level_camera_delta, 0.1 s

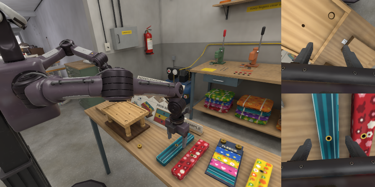R 133 530 546, 0 100 0, 64 0 -77, 78. L -251 413 887, 0 100 0, -94 0 34, 69. Base. Camera 589, -4 41 91, 99 10 0

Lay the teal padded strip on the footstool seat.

R500516498499500500500 L500500500 B500500500
